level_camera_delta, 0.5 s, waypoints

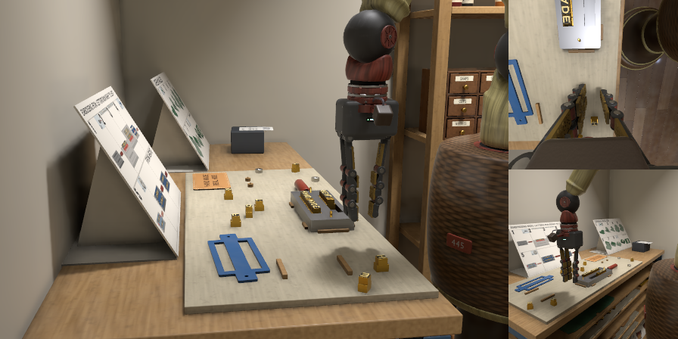R 180 268 893, -1 100 2, 99 0 15, 26. Base. Camera 1197, 0 22 97, 100 1 0

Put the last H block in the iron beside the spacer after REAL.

R513518404498498500500 B500500500
